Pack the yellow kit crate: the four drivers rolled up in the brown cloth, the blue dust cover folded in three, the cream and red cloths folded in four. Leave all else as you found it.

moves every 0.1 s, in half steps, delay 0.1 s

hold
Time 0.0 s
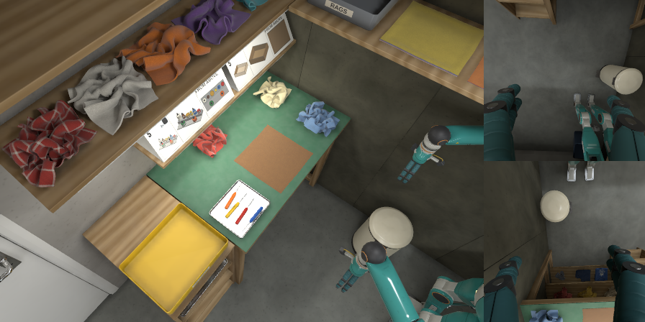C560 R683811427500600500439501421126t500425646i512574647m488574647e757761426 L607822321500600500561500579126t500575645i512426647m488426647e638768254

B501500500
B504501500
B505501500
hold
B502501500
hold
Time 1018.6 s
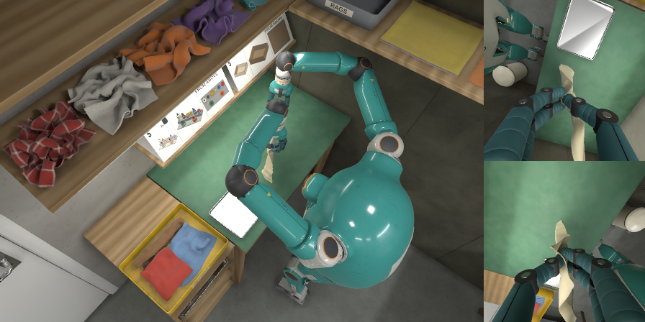C560 R543781479498599489598500482000t500495646i512503646m488503648e617737492 L535778429504600504406503535000t500506643i512494645m488494645e505713358

R492490504506496499500 L497502500500484500500
R494496501
R497500500
hold
hold
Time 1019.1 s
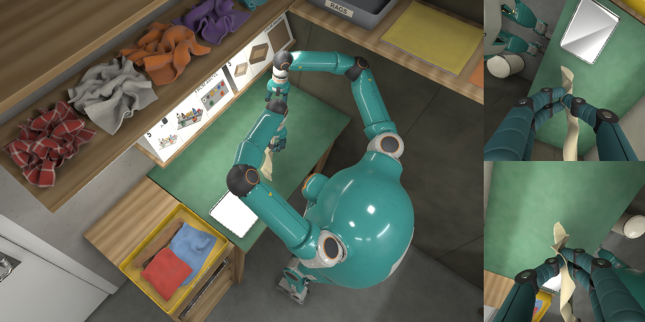C560 R541779480499600493599500486000t500495646i512503646m488503648e614736491 L535779429504600504403503523000t500506643i512494645m488494645e506712357

hold
hold
hold
hold
hold
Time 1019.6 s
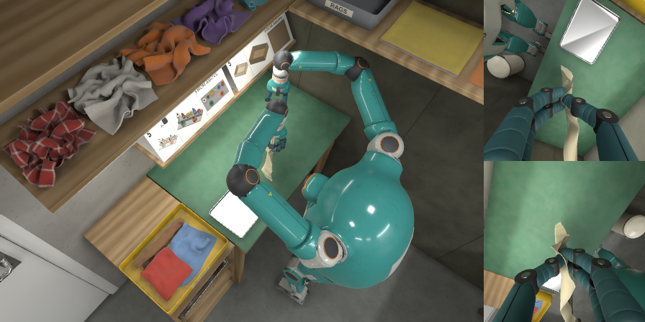C560 R541779480499600493599500486000t500495646i512503646m488503648e614736491 L535779429504600504403503523000t500506643i512494645m488494645e506712357

hold
hold
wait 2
R503500502501496498500 L506500502500498500500
R505500506501494498500 L513502507500496500500
R509498509501494498500 L520502510500494500500
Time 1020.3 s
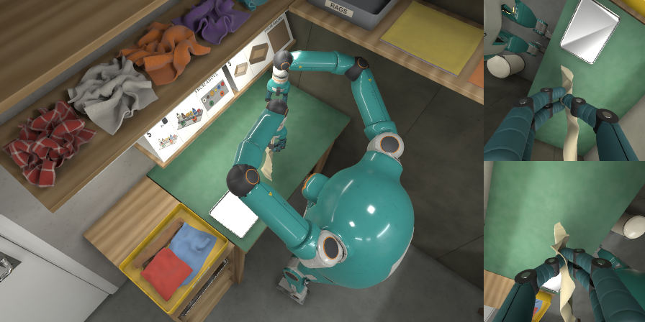C560 R541779480499600493599500487000t500495646i512503646m488503648e614736491 L535779429504600504403503522000t500506643i512494645m488494645e506712358

R511498513502492497500 L525502510500492497500
R511498513502490497500 L526502511500492497500
R511500513501490496500 L526504511500492497500
R512500511501492496500 L528504513500492497500
R512500511502492497500 L528504513501492496500
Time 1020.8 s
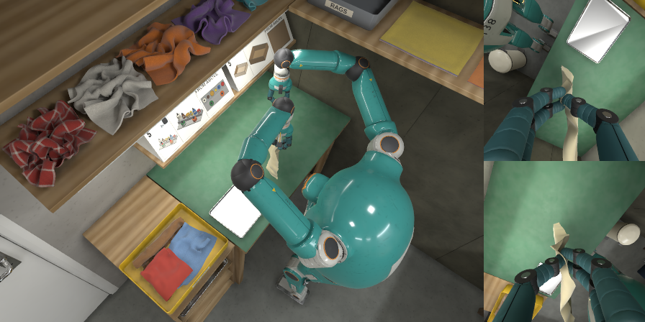C560 R544778483503600494600497494000t500495646i512503646m488503648e615736491 L541779432505600504401504516000t500506643i512494645m488494645e509712362

R512500514502490497500 L528502513501492496500
R512500514502490497500 L527504510500492497500
R512498514502492497500 L526504511500492497500
R512498511502492497500 L528504513500492497500
R511500513502490497500 L528502513498492496500
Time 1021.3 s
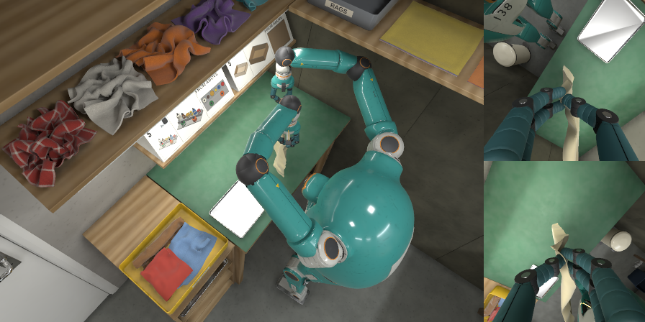C560 R547778487506600496600494503000t500495646i512502646m488503648e616736491 L549780435508600504401507508000t500506643i512494645m488494645e513712366

R511500513504490495500 L526502511500492497500
R511500513502490497500 L526504511500494497500
R512498511502490497500 L526504511500494497500
R513498512501492496500e506492499 L528504513500492497500
R511498513501492496500e507488497 L528502513501492496500
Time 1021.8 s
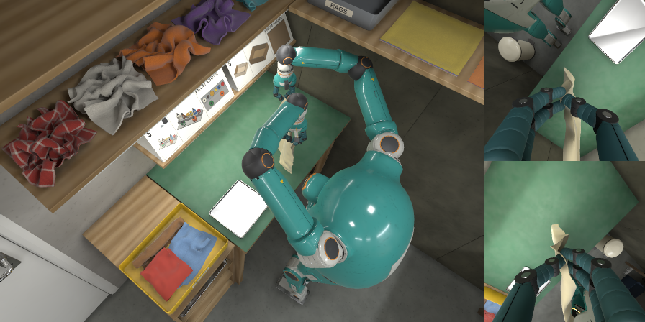C560 R550778490509600499599491511000t500495646i512502646m488503648e617736492 L557781439510599504401510501000t500506643i512494645m488494645e517712371

R511498513502490497500e507488497 L529504511501492496500
R511498513502490497500e508490499 L526504511500492497500
R513500512502492497500e508490499 L526504511500492497500
R513500512502492497500e507496500 L528504513500492497500
R511498513502490497500i500486493e506496499 L528500513500492497500
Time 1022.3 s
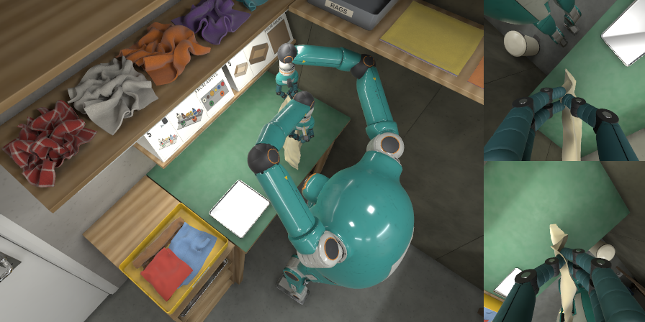C560 R554778493513599501597487519000t500495646i512502646m488503648e619733491 L564782442513599505401513493000t500506643i512494645m488494645e521713375

R511500513502490497500e503496500 L527504510500492497500
R511498513502490497500e507490497 L526504511500492497500
R512498511502492497500e507488497 L526504511500492497500
R510498510502494497500 L522502511500494497500
R507502507500494497500 L515502506500496497500
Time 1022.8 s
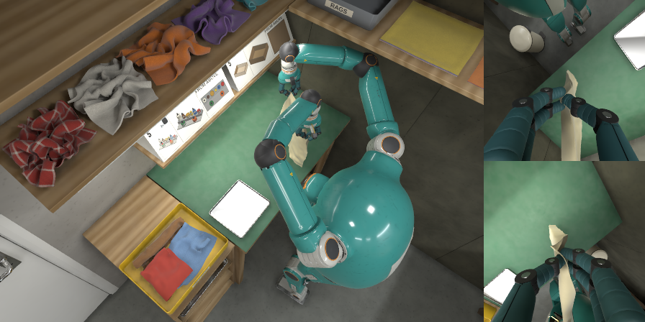C560 R557777497516599505595484527000t500495646i512502646m488503648e621731491 L572783445515599505402515486000t500506643i512494645m488494645e526713379

L508500503
hold
hold
hold
hold
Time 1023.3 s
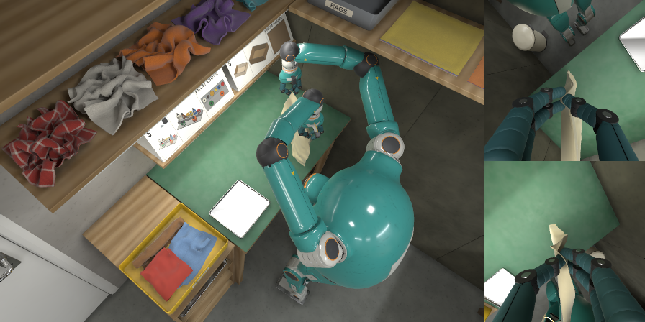C560 R558777498517598505594483530000t500495646i512502646m488503648e622731491 L574783446516599505403517484000t500506643i512494645m488494645e527713380

hold
hold
hold
hold
hold
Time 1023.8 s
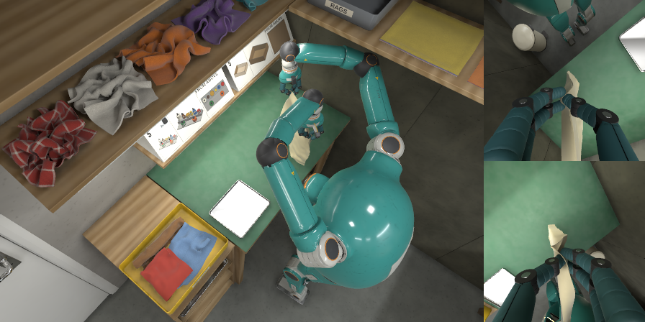C560 R558777498517598505594483530000t500495646i512502646m488503648e621731491 L574783446516599505403517484000t500506643i512494645m488494645e527713380

hold
hold
hold
hold
hold
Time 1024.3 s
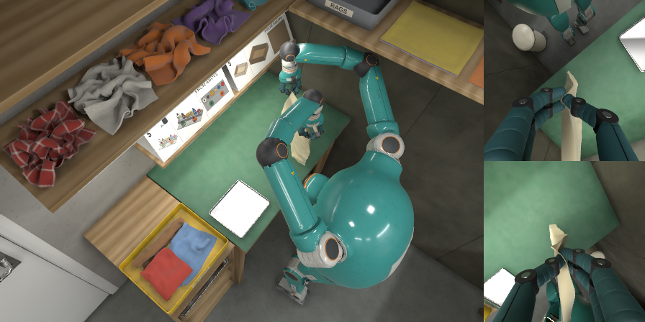C560 R558777498517598505594483530000t500495646i512502646m488503648e621731491 L574783446516599505403517484000t500506643i512494645m488494645e527713380

hold
hold
hold
hold
hold
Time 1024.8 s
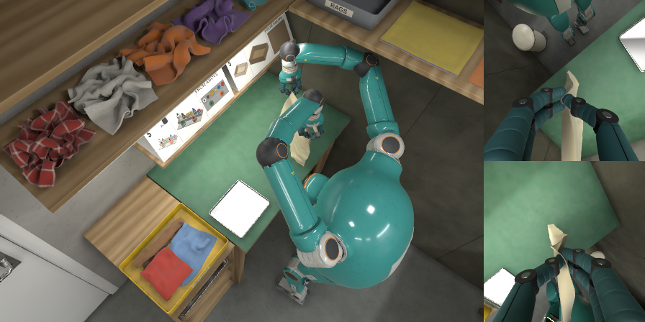C560 R558777498517598505594483530000t500495646i512502646m488503648e621731491 L574783446516599505403517484000t500506643i512494645m488494645e527713380

hold
hold
hold
hold
hold
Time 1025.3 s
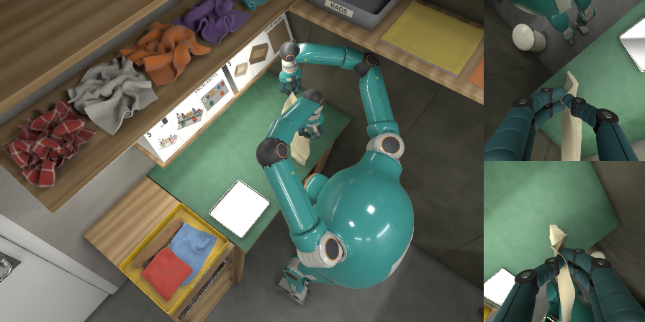C560 R558777498517598505594483530000t500495646i512502646m488503648e621731491 L574783446516599505403517484000t500506643i512494645m488494645e527713380

hold
hold
hold
hold
hold
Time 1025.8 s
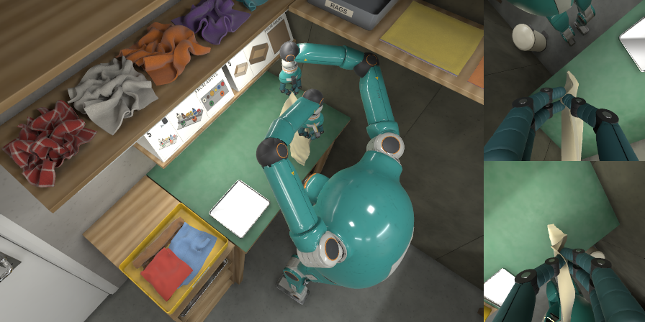C560 R558777498517598505594483530000t500495646i512502646m488503648e621731491 L574783446516599505403517484000t500506643i512494645m488494645e527713380

hold
hold
hold
hold
hold
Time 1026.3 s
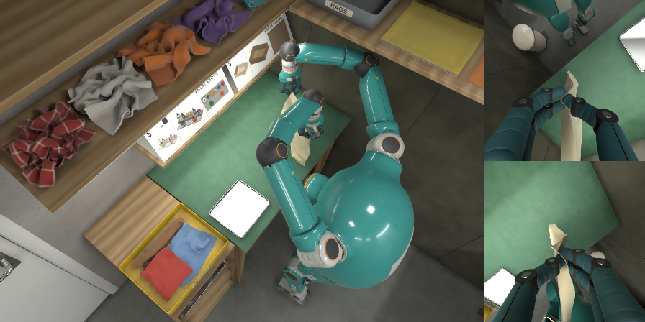C560 R558777498517598505594483530000t500495646i512502646m488503648e621731491 L574783446516599505403517484000t500506643i512494645m488494645e527713380

hold
hold
R500506500 L500502500
R500512500 L500504500
R499520502503500500500 L498508499
R498524499 L497512498
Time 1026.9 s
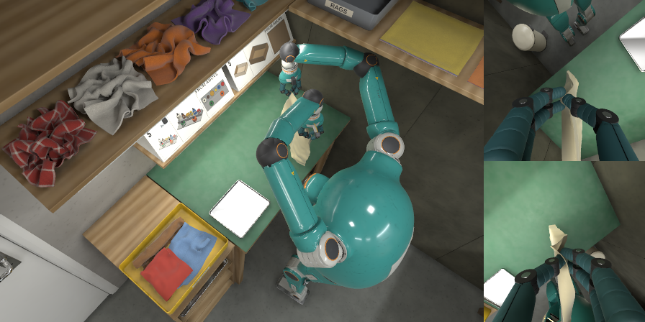C560 R558779498517598505594483530000t500495646i512502646m488503648e622731491 L574784446516599505403517484000t500506643i512494645m488494645e527713380

R495526494499500502500 L496516495500500497500
R493524490 L494518491
R492520487500500503500 L491520486500500500500
R489516485500500503500 L487518483
R484510484498500503500 L484514484500500503500
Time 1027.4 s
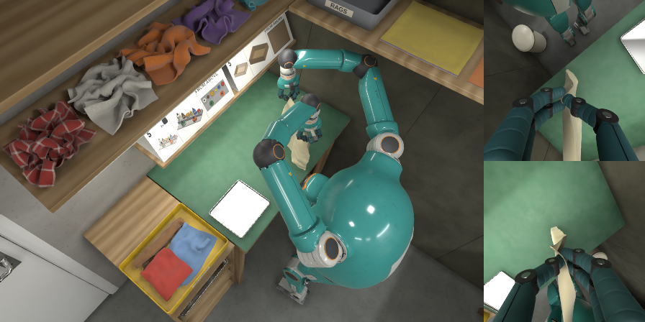C560 R556785496515599506594484530000t500495646i512502646m488503648e621734492 L572788444517598505403518484000t500506643i512494645m488494645e524714379

R479508485498500503500 L481512486499500504500
R478506486499500504500 L477510488e494492488
R477506488499500504500 L477508488498500503500e493494490
R477506488 L478508489498500503500
R478510489498500503500 L477512488498500503500
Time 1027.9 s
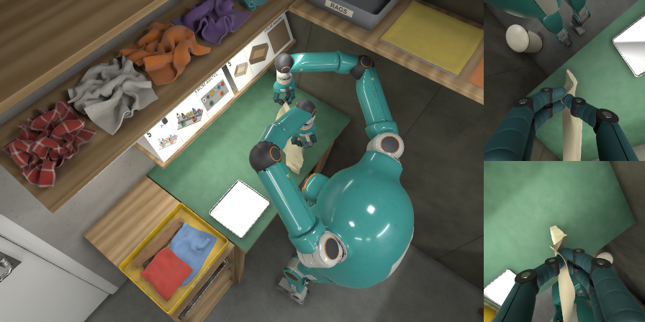C560 R551787492512599505595487529000t500495646i512502646m488503648e618735491 L567791440514599505402515484000t500506643i512494645m488494645e521713376

R477506491498500506500 L475508490499500504500
R478510489498500506500 L477510491499500504500
R477510491498500506500 L477510491499500504500
R476510492498500506500 L476510492498500506500
R477510494498500506500 L476512492
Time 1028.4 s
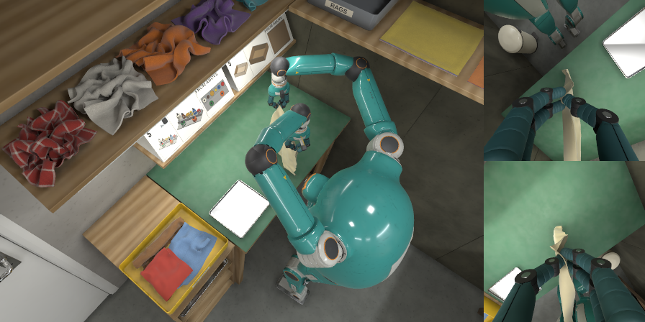C560 R545790489508600503595492529000t500495646i512502646m488503648e614736491 L561794437511599504402511484000t500506643i512494645m488494645e518713374

R479512492498500506500 L479514492498500503500
R479512492500500507500 L479514492499500504500
R477512494499500509500 L477514494499500504500
R477514494497500508500 L477514494
R479516492497500508500 L477516494498500503500
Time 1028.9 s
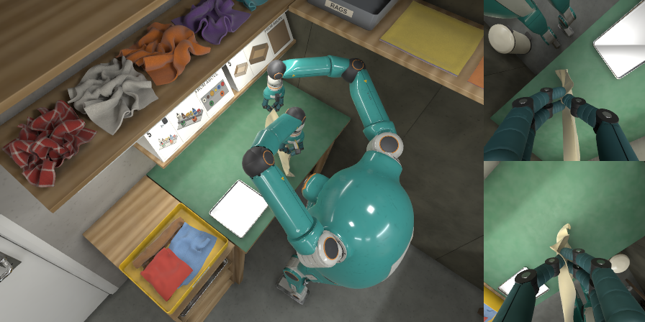C560 R538793487501600501596498529000t500495646i512502646m488503648e611738491 L554798435507600502402507484000t500506643i512494645m488494645e516714373

R479516492498498506500e492502497 L477516494499500504500
R480514493498498506500 L480514493499500504500
R484510496498500506500 L485510494
R490512497 L488510496
L493506500
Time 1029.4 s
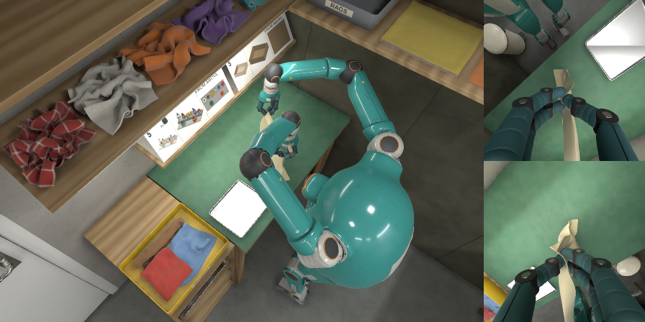C560 R533797485496600499595504530000t500495646i512502646m488503648e609740491 L549802434504600501401504484000t500506643i512494645m488494645e514715372

hold
R500500500
hold
hold
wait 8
R496504499499500502500 L496504499
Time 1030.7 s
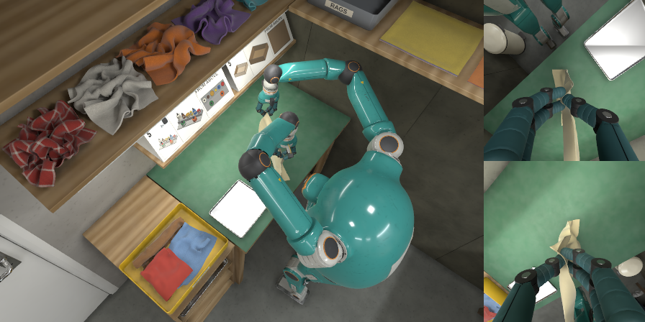C560 R532798485495600499595505530000t500495646i512502646m488503648e609740491 L548802434504600501401504484000t500506643i512494645m488494645e514716371

R490508497 L490508497499500502500
R484514496499500504500 L485514497
R482516494499500504500 L482518494500500503500
R480518493499500504500 L479520495500500503500
R479518495498500506500 L479518495
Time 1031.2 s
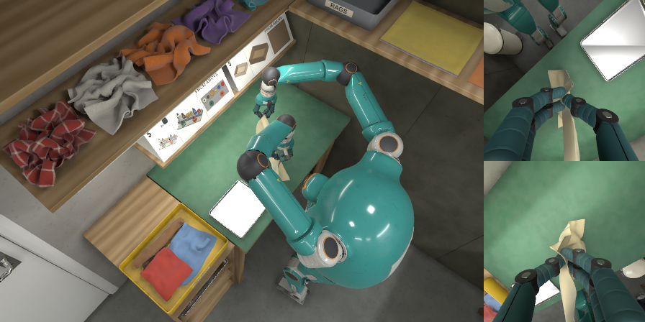C560 R528801484493600498595508529000t500495646i512502646m488503648e607742490 L544806433502600501401502484000t500506643i512494645m488494645e513717371

R479520495498500506500 L479520495499500502500
R481520496498500506500 L481520496498500503500
R481520496498500506500 L481520496
R481518496498500506500 L481520496500500503500
R479518495499500504500 L479520495
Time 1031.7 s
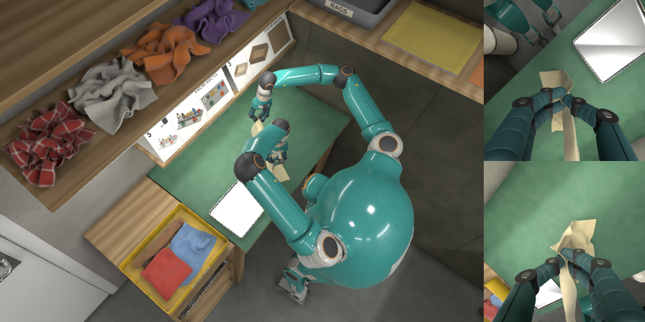C560 R523806483487599496595513529000t500495646i512502646m488503648e604746490 L539811431500600500401500484000t500506643i512494645m488494645e510719371

R481520496499500504500 L481520496
R481522496499500504500 L481522496
R481520496499500504500 L481522496
R481520496499500504500 L481520496
R481522496498500503500 L481520496
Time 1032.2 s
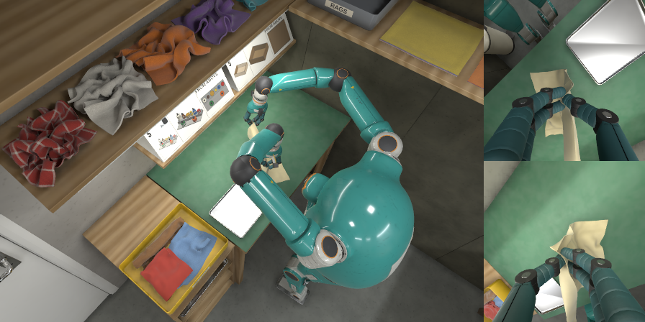C560 R517812482484599496594517529000t500495646i512502646m488503648e601749489 L533817430500600500401500484000t500506643i512494645m488494645e508722370

R482522497498500503500 L480522498
R482520497499500504500 L480522498
R482520497499500504500 L482522497
R482522497498500506500 L484520496
R481522496 L481522496
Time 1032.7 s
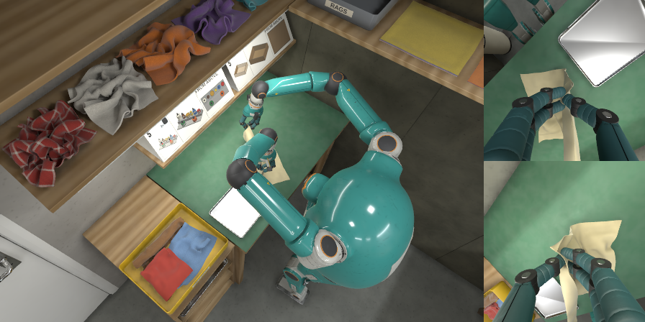C560 R512818481480598494594521528000t500495646i512503646m488503648e598753488 L528823429500600500401500484000t500506643i512494645m488494645e505726369

R482520497499498504500 L482522497
R485518497499500504500 L485518497
R491512499499500504500 L490510497
R496506499 L496506499
hold
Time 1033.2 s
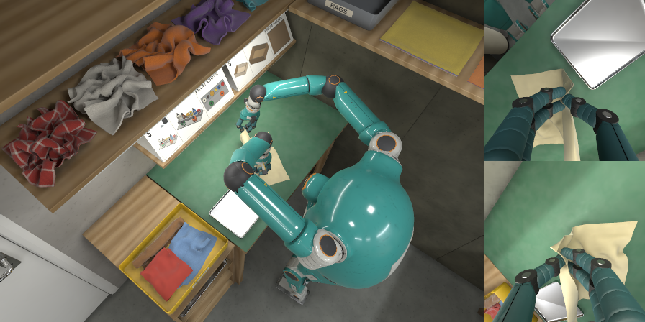C560 R508822480476597493593525529000t500495646i512503646m488503648e596757487 L524827428500600500401500484000t500506643i512494645m488494645e503729369

hold
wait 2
R502504501 L502504501
R506510502 L505510504
R514516505 L508514506498498499500
R519516508498500499500 L513514507500498497500
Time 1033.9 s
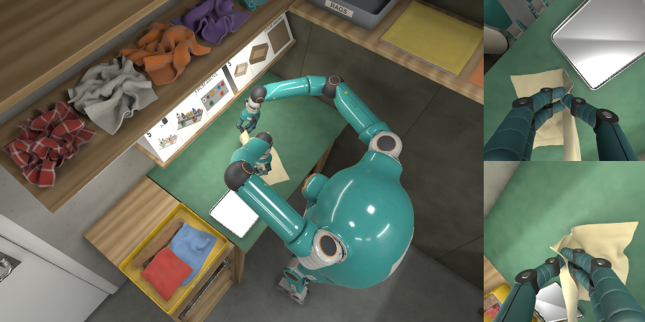C560 R509824480476597493592525529000t500495646i512503646m488503648e596757488 L525829429500600500401500484000t500506643i512494645m488494645e503730370

R523514509 L517512507
R524510508 L519510508502498497500
R524510508 L521508508501498496500
R523512509 L520508507501498496500
R523514509 L520510507501498496500
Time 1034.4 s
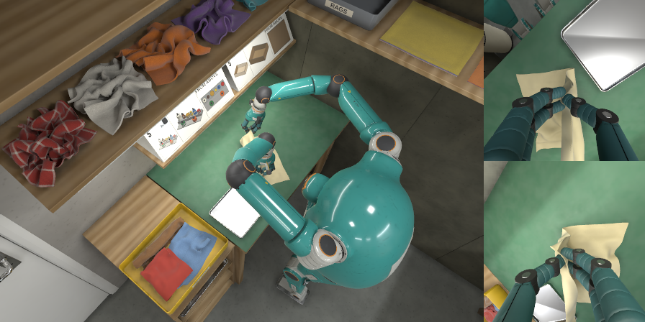C560 R515827483477597492593525529000t500495646i512503646m488503648e602758490 L530832431503600500402503482000t500506643i512494645m488494645e504732373

R523512509 L518512506502496494500
R521514508 L518512506502496494500
R521514508 L520510507502498494500
R523516506 L520510507501498496500
R524516508 L518512506502498497500
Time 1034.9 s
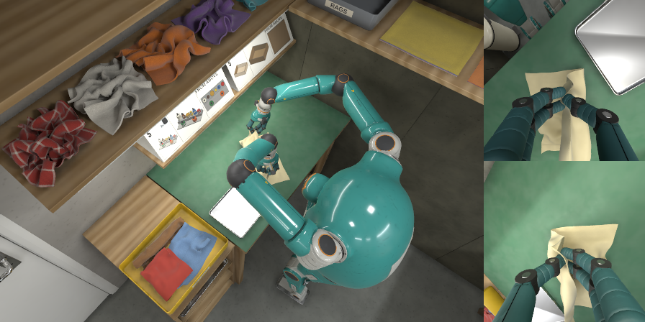C560 R521831485477597492593524529000t500495646i512503646m488503648e607760493 L535835433508600502402508480000t500506643i512494645m488494645e505735375

R521516508 L518514506504498495500
R520516507 L516514504502498494500
R520518507 L515514506501498496500
R520518507 L515514506501498496500
R520518507 L515514506502498494500
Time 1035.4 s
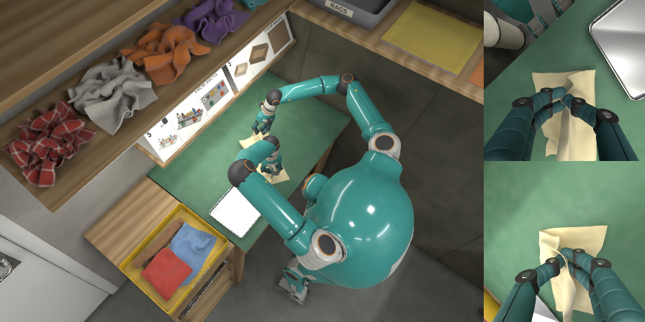C560 R527835487477597492593524529000t500496646i512503646m488503648e612761494 L540839434512599503403512478000t500506643i512494645m488494645e505738377

R519520508 L515516506
R517520507 L515516506501500496500
R518520506 L515516506502498494500
R518520506 L516516504
R518520506e510498503 L518516506501498496500
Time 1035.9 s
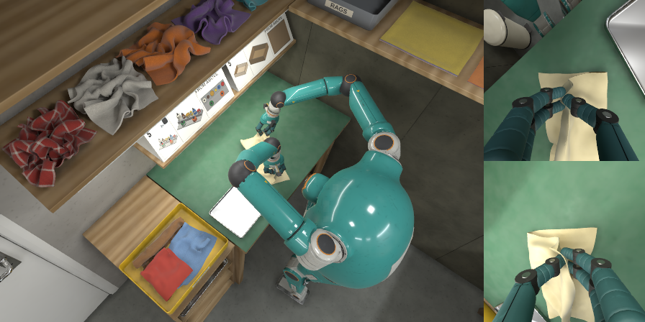C560 R532841489477597492593524529000t500496646i512503646m488503648e617763495 L544843436517598505404518477000t500506643i512494645m488494645e506743378

R518520506e510498503 L518516506
R515520506e510506503 L516516504502498497500
R514518505 L512514504
R508512503 L509510501500500497500
R504506501
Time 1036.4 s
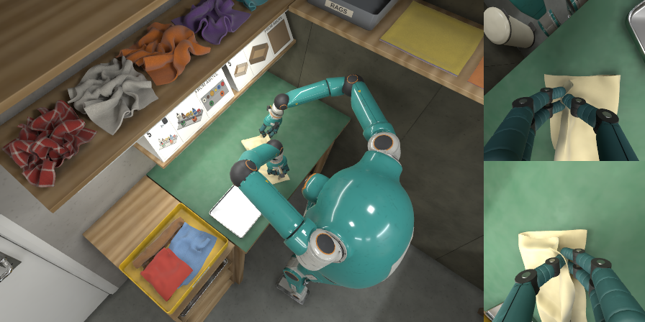C560 R536846490477597492593524529000t500496646i512503646m488503648e620764496 L549847437519598506405520476000t500506643i512494645m488495645e507746381

L500502500
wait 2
R500502500 L500502500
R500504500 L502504501501500498500
R500508503 L502506501
R500510503503500500500 L500508500502500497500
